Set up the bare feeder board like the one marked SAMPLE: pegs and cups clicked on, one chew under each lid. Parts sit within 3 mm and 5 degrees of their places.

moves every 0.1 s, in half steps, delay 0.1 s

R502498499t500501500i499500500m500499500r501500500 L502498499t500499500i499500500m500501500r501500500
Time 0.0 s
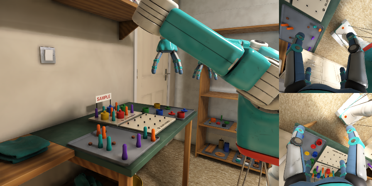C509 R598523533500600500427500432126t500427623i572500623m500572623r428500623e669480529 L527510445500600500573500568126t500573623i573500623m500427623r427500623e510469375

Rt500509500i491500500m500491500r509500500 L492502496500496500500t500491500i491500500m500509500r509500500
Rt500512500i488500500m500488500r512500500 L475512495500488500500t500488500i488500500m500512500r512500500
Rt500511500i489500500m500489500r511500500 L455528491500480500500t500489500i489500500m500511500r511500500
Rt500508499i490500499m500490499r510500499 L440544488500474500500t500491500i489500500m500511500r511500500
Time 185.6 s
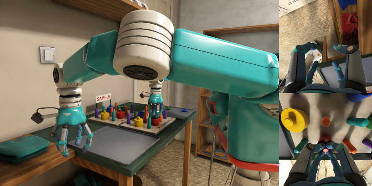C509 R522575500501600500596499527009t500489623i512500623m500511623r489500623e572510550 L451564377500600499400500506060t500537623i537500623m500463623r463500623e503495329

hold
Rt500508496i488500494m500488494r512500494
Rt500499500i499500500m500499500r501500500
Rt500498500i501500500m500501500r499500500
Rt500497500i503500500m500503500r497500500
Rt500497499i504500499m500504499r496500499
Rt500492500i508500500m500509500r491500500
Rt500489500i511500500m500512500r488500500
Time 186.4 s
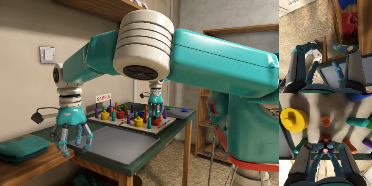C509 R522575500501600500596499527017t500485622i516500623m500515623r485500623e572510550 L451564377500600499400500506060t500537623i537500623m500463623r463500623e503495329

Rt500489500i511500500m500512500r488500500
Rt500491500i510500500m500509500r490500500
Ri507500500m500506500r493500500
Rt500501501
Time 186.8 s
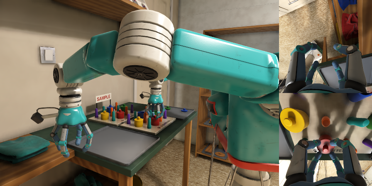C509 R522576500501600500596499527040t500473623i526500622m500526623r474500623e572511550 L451564377500600499400500506060t500537623i537500623m500463623r463500623e503495329

R500494500t500504501i502500501m500498501r502500501
R500492500i497500501m500496501r505500501
R502492499i495500501m500495500r505500500
Ri495500500
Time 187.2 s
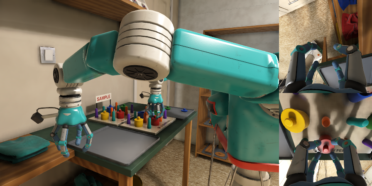C509 R522575500501600500596499527035t500477623i526500623m500524624r476500623e572510550 L451564377500600499400500506060t500537623i537500623m500463623r463500623e503495329

hold
Rr501500500
R503486500
R503466500
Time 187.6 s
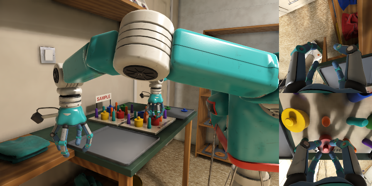C509 R522574500501600500596499527033t500477624i523500623m500523623r477500623e573510550 L451564377500600499400500506060t500537623i537500623m500463623r463500623e503495329

R513452515
R531450542e555458519
R550462568
R560476583
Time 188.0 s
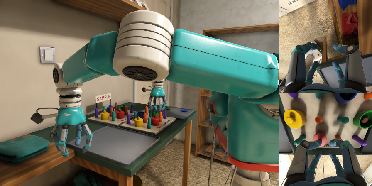C509 R528565508501600500596499527033t500477624i523500623m500523623r477500623e583502554 L451565377500600499400500506060t500537623i537500623m500463623r463500623e503495329

R566490591
R566498591
R565504592501500502500
R565506592
